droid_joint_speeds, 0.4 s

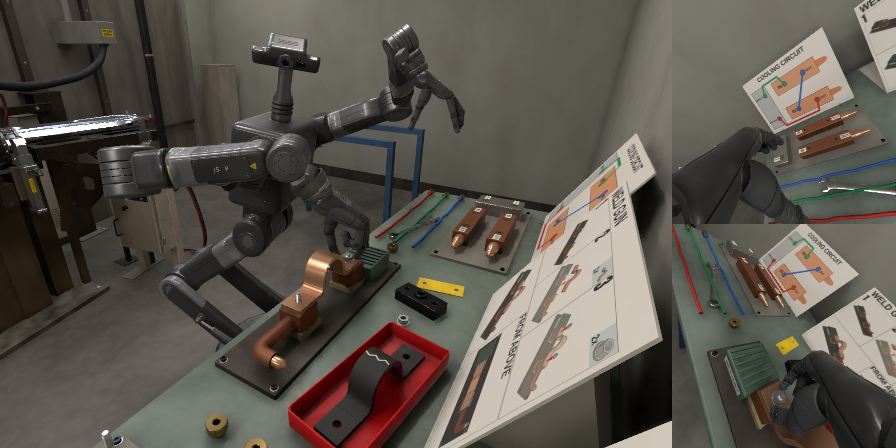R joints 66 109 -46 117 109 -60 -7, 376 -446 80, 0 1 -100, 95 31 0, 13, tips 15 27 125, 15 67 126, 6 43 74, -10 40 66, -21 39 60. L joints 119 3 -60 79 66 -114 66, 501 -45 267, 0 0 -100, -100 0 0, 96, tips 15 12 123, 21 -106 124, 4 -106 125, -13 -107 122, -28 -104 102. Torso joints 182. Base. Camera 538 -1095 437, -25 88 -40, 96 28 1

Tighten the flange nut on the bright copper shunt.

[0.09, -0.34, 0.01, -0.46, 0.50, -0.59, -1.31, 1.00, 0.000, 0.015, 0.000, 0.003, -0.017, 0.000, 0.000, 0.000, 0.000, 0.000, 0.000, 0.000, 0.000, 0.000, 0.000, 0.00, 0.00, 0.00, 0.01, 0.00, 0.00, 0.00, 0.00, 0.000, 0.000, 0.000, 0.000, 0.000, 0.000, 0.000, 0.000, 0.000, 0.000, 0.000, 0.000, 0.000, 0.000, 0.000, 0.000, 0.000, 0.000, 0.000]
